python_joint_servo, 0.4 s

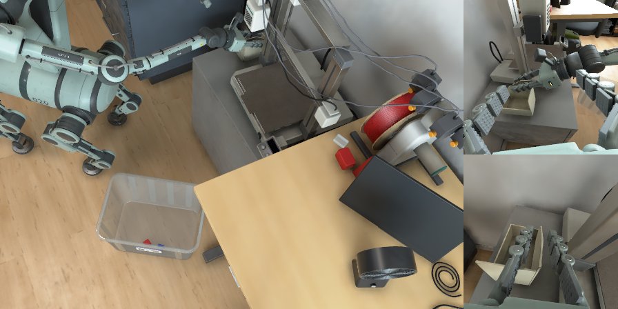R joints 63 -13 -70 42 40 -24 15, 758 295 623, 63 64 -45, 71 -70 0, 28. L joints 98 -21 109 113 -36 -115 65, 609 294 758, 74 -56 -36, -55 -82 14, 116. Torso joints 153. Camera 850 -812 1794, -4 46 -88, 96 27 9
right.servo_j([1.104, -0.234, -1.225, 0.728, 0.706, -0.423, 0.262])
right.gripper.move(0.028)
left.servo_j([1.714, -0.364, 1.910, 1.967, -0.631, -2.010, 1.137])
left.gripper.move(0.116)
torso.move(0.153)

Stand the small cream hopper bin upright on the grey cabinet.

right.servo_j([1.053, -0.100, -1.192, 1.016, 0.565, -0.558, 0.391])
